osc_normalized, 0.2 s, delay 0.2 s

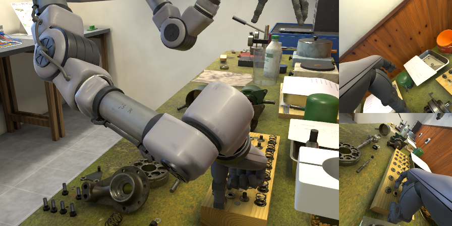R 531 -374 49, 0 0 -100, 17 99 0, 22, tips 15 21 109, 23 72 109, 5 44 74, -11 40 66, -27 38 60. L 550 72 321, 0 0 -100, -100 0 0, 96, tips 15 12 123, 26 -105 124, 5 -106 125, -16 -106 122, -40 -102 103. Base. Camera 620 -889 405, -34 87 -35, 93 37 0

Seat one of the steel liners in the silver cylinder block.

[0.011, 0.011, -0.018, 0.000, 0.000, 0.000, 0.55, 0.000, 0.000, 0.000, 0.000, 0.000, 0.000, 0.000, 0.000, 0.000, 0.000, 0.000, 0.000, 0.000, 0.000, 0.000, 0.000, 0.000, 0.000, 0.000, 0.000, 0.000, -1.00, 0.000, 0.000, 0.000, 0.000, 0.000, 0.000, 0.000, 0.000, 0.000, 0.000, 0.000, 0.000, 0.000, 0.000, 0.000, 0.000, 0.000, 0.000]
